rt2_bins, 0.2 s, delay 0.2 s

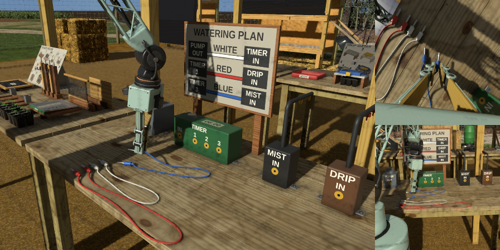R 414 -689 57, 7 13 -99, 89 -46 0, 13. Base. Camera -683 -699 538, 93 -14 -34, -14 -99 1

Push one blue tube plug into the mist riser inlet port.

0 108 97 133 128 128 88 255 128 128 128
